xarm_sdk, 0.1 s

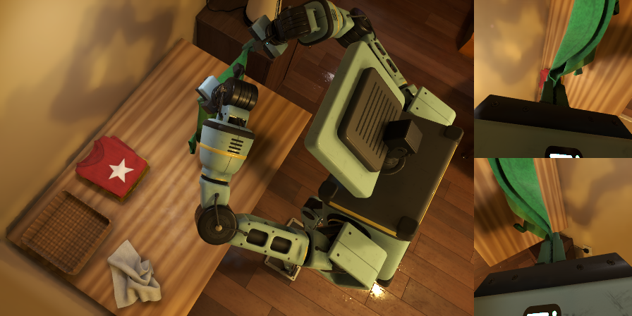R 575 -120 464, 54 8 -84, 84 0 54, 3. L 575 112 466, 55 -10 -83, -83 0 -56, 3. Base. Camera 265 567 1412, 13 -36 -92, -82 -56 10
right.set_servo_cartesian([575.2, -119.8, 463.8, 146.9, -3.9, 92.4])
right.set_gripper_position(21)
left.set_servo_cartesian([575.5, 112.2, 465.7, -146.1, -4.7, -93.0])
left.set_gripper_position(21)
base.move(0.0, 0.0, 0.0)

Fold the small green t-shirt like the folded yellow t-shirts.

right.set_servo_cartesian([575.2, -129.4, 461.8, 147.3, -2.8, 91.9])
right.set_gripper_position(3)
left.set_servo_cartesian([575.6, 120.4, 463.8, -146.9, -3.3, -92.4])
left.set_gripper_position(0)
